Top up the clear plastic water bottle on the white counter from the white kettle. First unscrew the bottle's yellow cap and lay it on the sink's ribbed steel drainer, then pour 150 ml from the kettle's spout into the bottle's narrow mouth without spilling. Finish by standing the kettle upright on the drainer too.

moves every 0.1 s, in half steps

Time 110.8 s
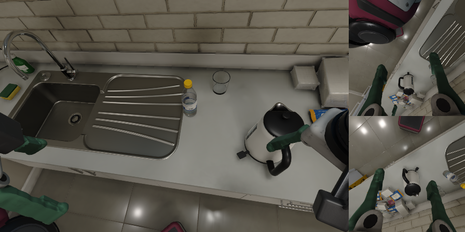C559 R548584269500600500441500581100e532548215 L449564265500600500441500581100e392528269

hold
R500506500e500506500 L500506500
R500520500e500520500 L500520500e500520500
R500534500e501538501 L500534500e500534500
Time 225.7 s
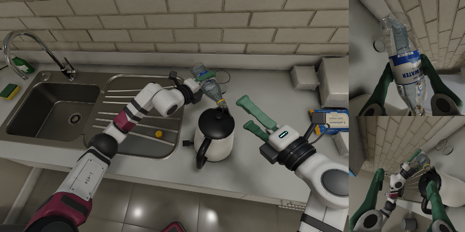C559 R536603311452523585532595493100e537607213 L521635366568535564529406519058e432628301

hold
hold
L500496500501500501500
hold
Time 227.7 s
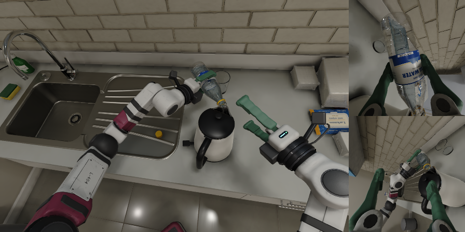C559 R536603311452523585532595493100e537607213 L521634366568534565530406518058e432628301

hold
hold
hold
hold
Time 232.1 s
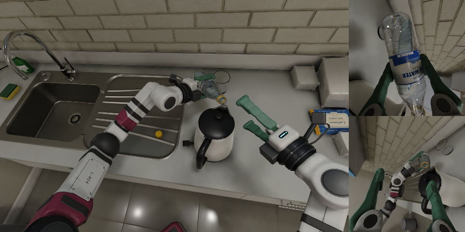C559 R536603311452523585532595493100e537607213 L522640365573543553519413545058e434627301

L499506499476500490500
L499506499476498490500
L496508499476498490500
L493508498475496488500
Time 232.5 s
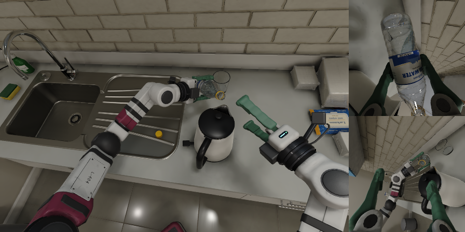C559 R536603311452523585532595493100e537607213 L521642365576547545512422561058e435627302

L489508500476494487500
L486510500476492487500
L483512500476490487500
L483512497476490484500
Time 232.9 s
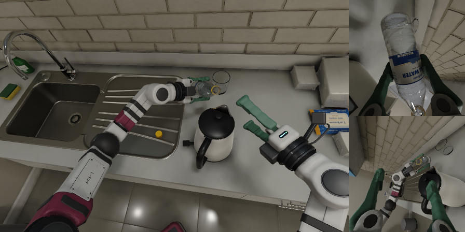C559 R536603311452523585532595493100e537607213 L519644365579547540500435576058e433627301

L482512498476490484500
L482512498476490484500
L482512498478490485500
L482512498476492487500
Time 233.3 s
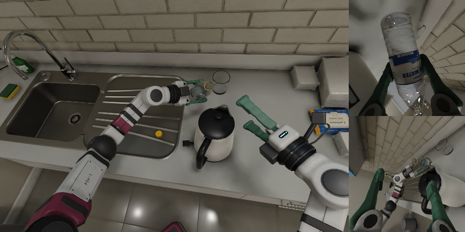C559 R536603311452523585532595493100e537607213 L515648365581544538487451586058e430629300

L483512500475492485500
L483512500475490485500
L484514498478490485500
L484518498478490485500
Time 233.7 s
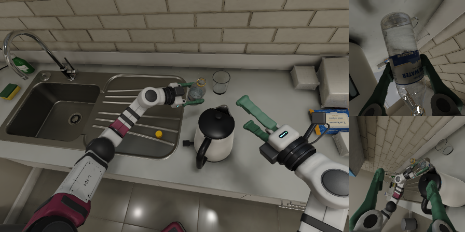C559 R536603311452523585532595493100e537607213 L511651365584542535476470592058e428631299

L484522498476490487500
L484522498479492487500
L484526498480492488500
L487528498482492490500
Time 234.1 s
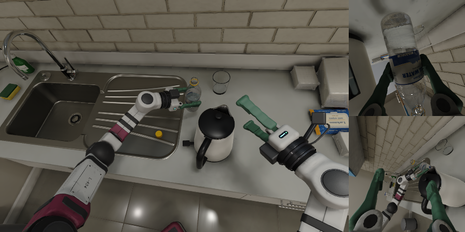C559 R536603311452523585532595493100e537607213 L508657365586539534468490594058e428634296

L490526498486494491500
L493524498490496493500
L496520499494498497500
L499514499497498500500
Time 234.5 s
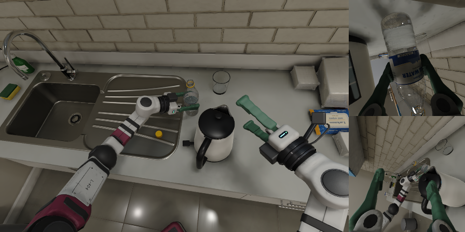C559 R536603311452523585532595493100e537607213 L506662365587538533464499593058e429637295

L499508499
L499504499500500500500
hold
hold
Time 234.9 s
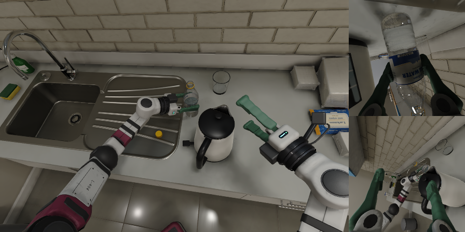C559 R536603311452523585532595493100e537607213 L506664365586538533464500593058e430637294

L500498500500500500537
hold
L500498497
hold
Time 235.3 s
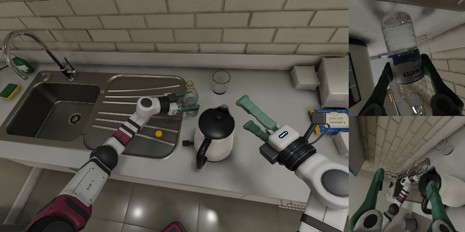C559 R536603311452523585532595493100e537607213 L506664365586538533464500593067e430637294

hold
hold
hold
hold
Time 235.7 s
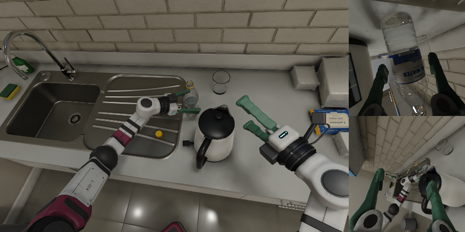C559 R536603311452523585532595493100e537607213 L506664365586538533464500593095e430637294

hold
hold
hold
L500500500
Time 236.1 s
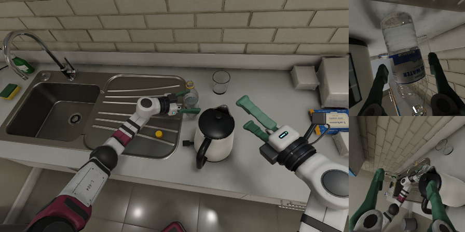C559 R536603311452523585532595493100e537607213 L506664365586538533464500593095e430637294

L501502501
hold
L500500500
hold
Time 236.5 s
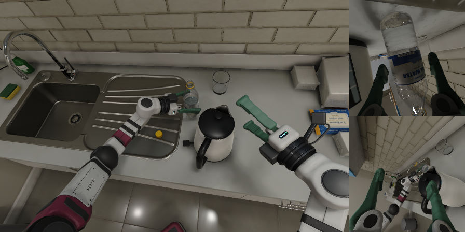C559 R536603311452523585532595493100e537607213 L506664365586538533464500593095e430637295

hold
L492496497
L482490493
L468482487
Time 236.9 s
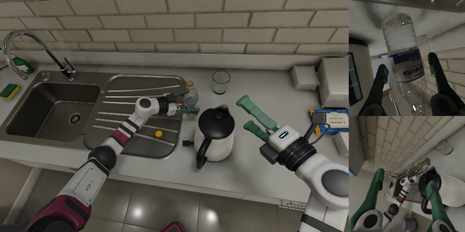C559 R536603311452523585532595493100e537607213 L504663364586538533464500593095e427637294

L455476482501500499500
L449472479507502499500
L450470474514506500500
L459470470524510505500
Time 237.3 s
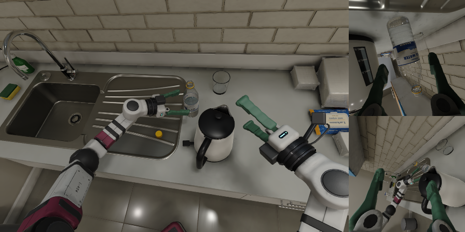C559 R536602311452523584532595493100e537606213 L493657360587536534465495594095e412635292

L472474468534512506500
L482476467545514506500
L489476466551516507495
L495476463551516509500
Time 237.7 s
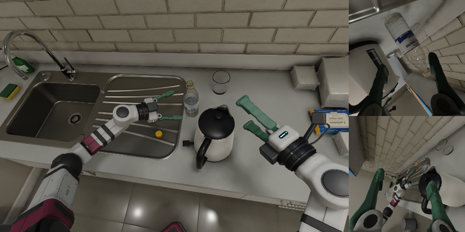C559 R536603311452523585532595493100e537607213 L489652352588530536476463590095e401634287

L498474460551516509489
L501474458552518508500
L502474456552518508490
L504474455552516508500
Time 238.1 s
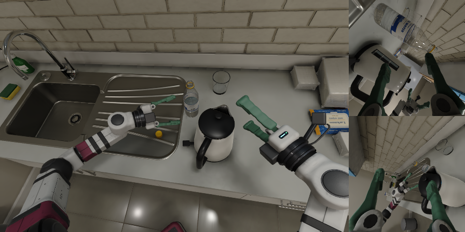C559 R536603311452523585532595493100e537607213 L488646343591523535491430571080e394633283

L504474455552516508493
L506474455552518508500
L506476455552518508493
L508480456551518507500
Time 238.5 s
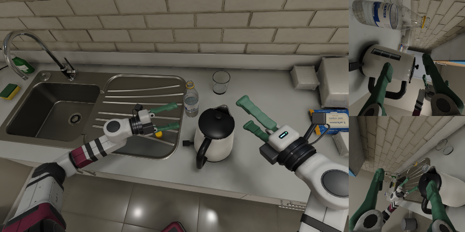C559 R536603311452523585532595493100e537607213 L489641333594516531503408538069e390632280

L508480456551518507494
L506482458551520507500
L505484459551520507493
L504486458552520505500
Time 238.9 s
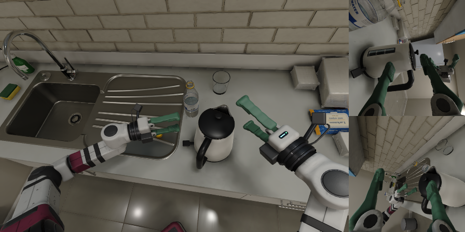C559 R536603311452523585532595493100e537607213 L491637324597511522511401499059e388632277

L502486459552520505493
L502486459552520505500
L499490459551520504494
L496492459549520502500
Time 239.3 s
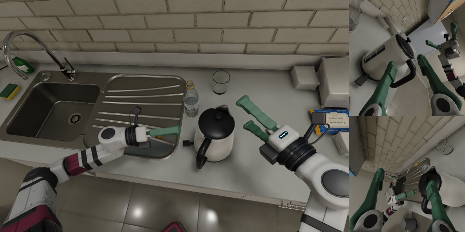C559 R536603311452523585532595493100e537607213 L491634316599508513513408463050e386631276

L496496462551520501500
L496506467551522498500
L499518473550524497500
L505530479548526495500
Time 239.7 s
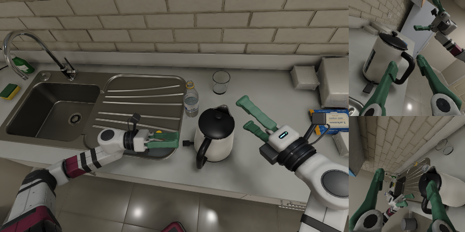C559 R536602311452523585532595493100e537607213 L490635308600506499504429430046e386633275

L507544482545530492500
L513554485543532492500
L516560488543532492500
L516566488541534491500
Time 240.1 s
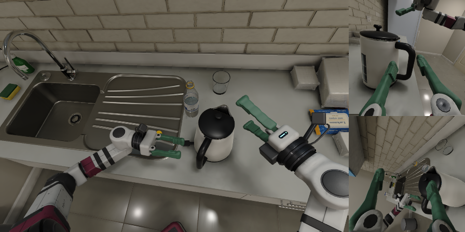C559 R536603311452523585532595493100e537607213 L493645304598503479482457411046e397643275

L516566488541536491500
L517560489537532492500
L514552492530526493500
L510538493521520496500
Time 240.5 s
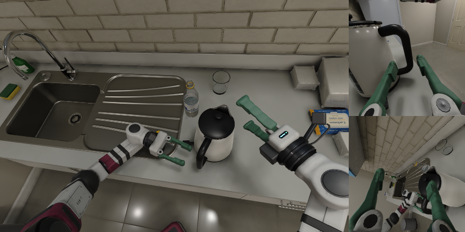C559 R536603311452523585532595493100e537607213 L497660302589506455456489411046e413648278

L506524494514512500500
L501512499507506502500
hold
hold
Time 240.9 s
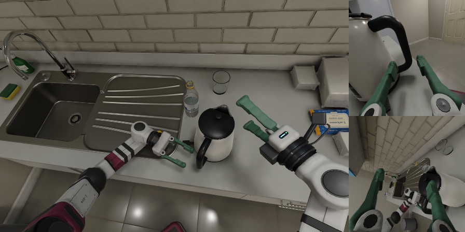C559 R536603311452523585532595493100e537607213 L497663301586508450450495413046e417648280

hold
L504500496
L511500492
L519500488
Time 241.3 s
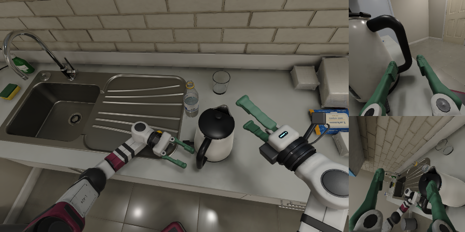C559 R536603311452523585532595493100e537607213 L499664300586509450451494413046e418649279

L527500485
L533502482
L536502479500500500497
L533502479
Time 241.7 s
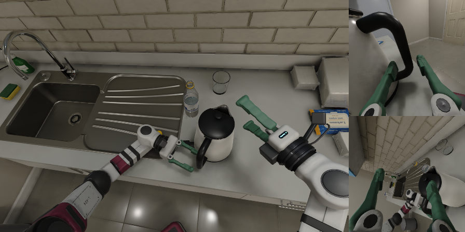C559 R536603311452523585532595493100e537607213 L504664297586509450450494413046e421651277

L529500484
L521500488
L514500492
hold
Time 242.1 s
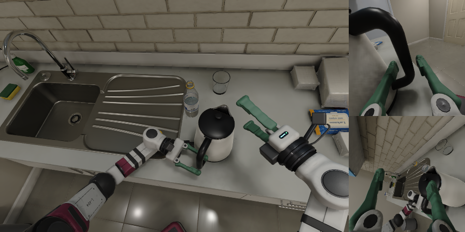C559 R536603311452523585532595493100e537607213 L511664294586509450451494413043e425653276

hold
L499500499500500500460
L499500499500500500460
L500500500500500500461
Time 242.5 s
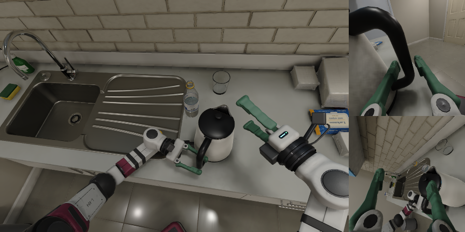C559 R536603311452523585532595493100e537607213 L511664293586509450451494413031e425653276

hold
hold
hold
hold
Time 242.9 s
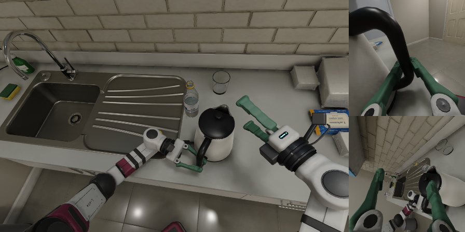C559 R536602311452523585532595493100e537607213 L511664293586509450450494413015e425653276

hold
hold
hold
L500498500503500497500
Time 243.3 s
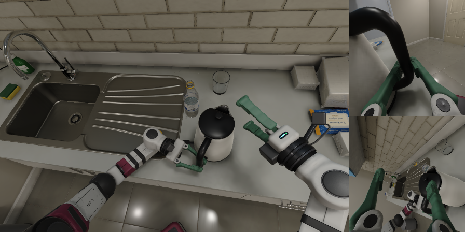C559 R536602311452523585532595493100e537607213 L511664293586509450450494413014e425653276

L500498500506500497500
L500494500510500493500
L500490500516502490500
L499486501521502488500
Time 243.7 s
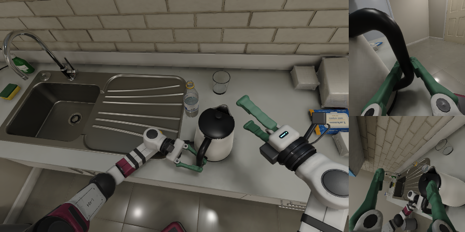C559 R536603311452523585532595493100e537607213 L511664293586509450450497413015e424653276

L500480500524502485500
L499474496523502486500
L499470493519502488500
L499462496517500489500
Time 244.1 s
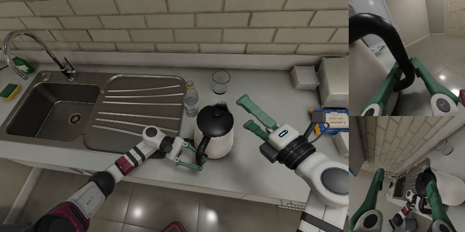C559 R536603312452523584532595492100e537607213 L511661294586509450449509414017e423652277

L499462496514500492500
L497470497
L497480497
hold
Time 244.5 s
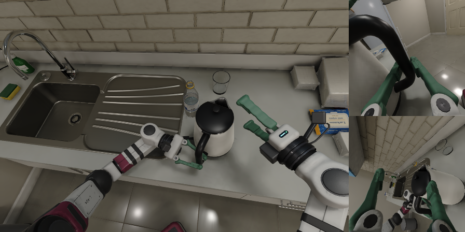C559 R536603311452523585532595493100e537607213 L511655294586509450449513415017e421651278

hold
hold
L499492496509500494500
L499492499511500495500
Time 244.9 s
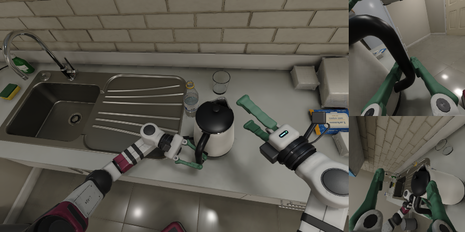C559 R536603311452523585532595493100e537607213 L511655294586508450449513415017e421651278

L494488500510500496500
L491480503507500499500
L486470505503498500500
L479460510501498501500
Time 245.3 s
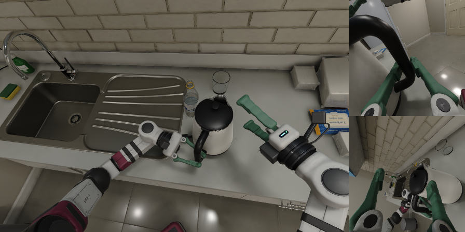C559 R536603312452523585532595493100e537607213 L510653295586509450449512415017e419649280

L471450514497498503500
L469438516493498504500
L464430518490498507500
L460426516489496508500
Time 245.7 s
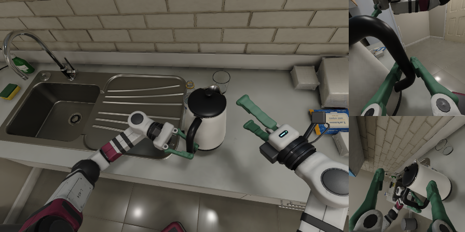C559 R536603312452523584532595493100e537607213 L502640300586511451451498413017e412641286

L462428515487496507500
L466430514486496505500
L470434512484496507500
L474440508484496507500
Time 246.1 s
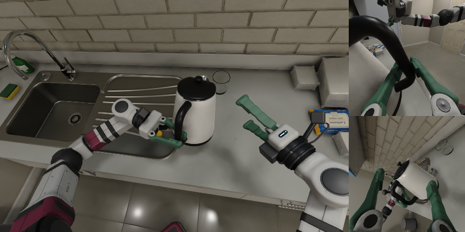C559 R536603312452523584532595493100e537607213 L495626304587511452455478413017e402629291

L480448505484496507500
L484452504484496507500
L487454504483496508500
L490456501483498508500
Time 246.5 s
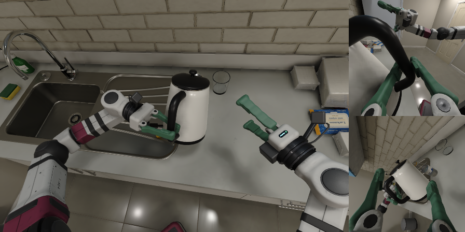C559 R536603312452523584532595493100e537607213 L491616306588510453461458418017e396619294

L493458498483498508500
L494460497483496508500
L496462496483496508500
L496462496484498510500
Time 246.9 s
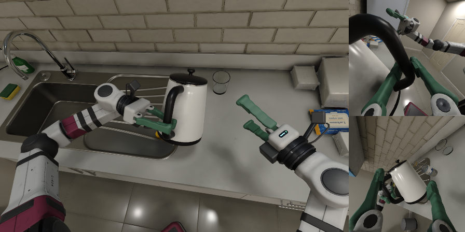C559 R536603312452523585532595493100e537607213 L490609306588509453467440427016e393611295

L494464500484500510500
L496466504483498508500
L496468510483498508500
L496472513486500508500
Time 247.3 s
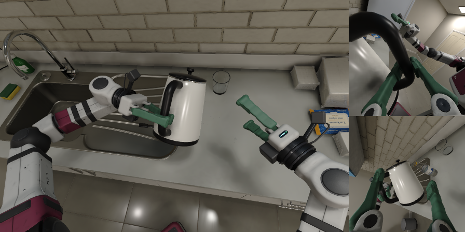C559 R536603311452523585532595493100e537607213 L488602308587509452474426438014e393604296

L494474517486500505500
L494476520487498504500
L494478520489498505500
L494478517490500504500
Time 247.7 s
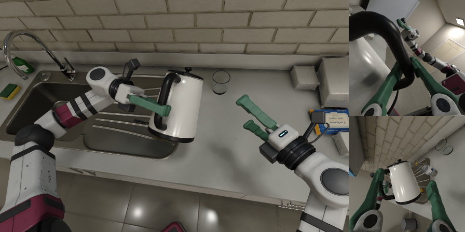C559 R536603312452523585532595492100e537607213 L487598313587508451480416449014e395604298

L496482513491500503500
L498484510494500503500
L499488504497500500500
L499488501499500499500
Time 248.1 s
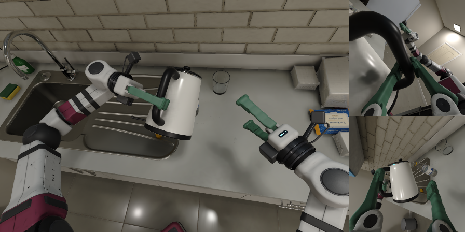C559 R536603312452523585532595492100e537607213 L486596316587507451482412456014e398606300

hold
hold
hold
L499494496503500500500
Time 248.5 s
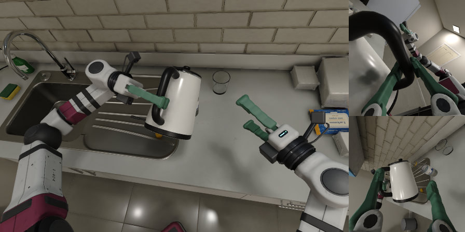C559 R536603312452523585532595492100e537607213 L486596316587506451482412457014e399606300

L499494496500500500500
L501492499497500503500
L503490503496500504500
L504490507494500506500
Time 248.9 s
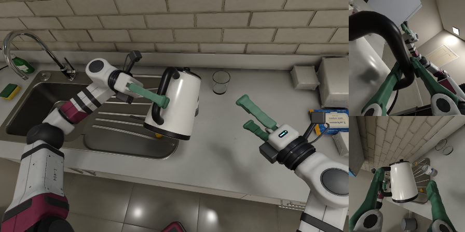C559 R536603312452523585532595492100e537607213 L487595317586507450485409461014e400607300

L506490506494500506500
L506490506493498504500
L506488506494498503500
L506486506494500506500
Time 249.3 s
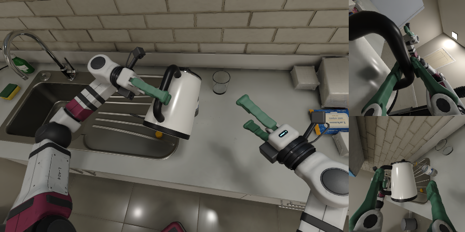C559 R536603312452523585532595492100e537607213 L488595320586508450489406467014e404609302

L506482506494500506500
L507482507493500504500
L506482506493500504500
L504484501
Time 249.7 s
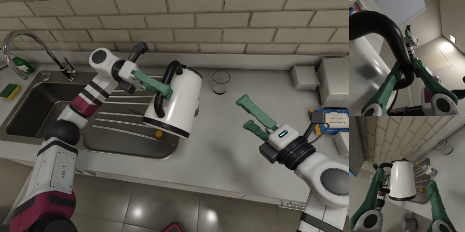C559 R536603312452523585532595492100e537607213 L489592322586509449494404473014e410609304

hold
hold
L496494493501500501500
hold
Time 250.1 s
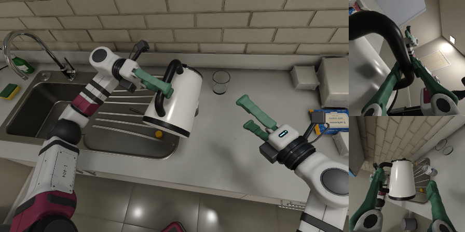C559 R536603312452523585532595492100e537607213 L490592323586509449495404474014e410609304

hold
hold
hold
L499492493
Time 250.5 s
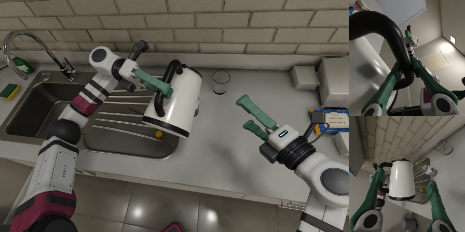C559 R536603312452523585532595493100e537607213 L490592323586509449495404474014e410609304

L497490491
hold
hold
hold
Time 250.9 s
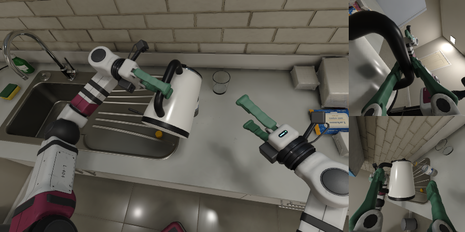C559 R536603312452523584532595493100e537607213 L489591322586509449495404474014e410609304

hold
hold
hold
hold
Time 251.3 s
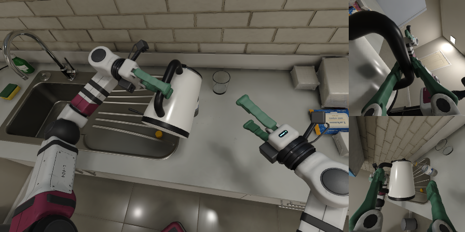C559 R536603312452523585532595492100e537607213 L490591322586509449495404474014e410609304

hold
hold
hold
hold
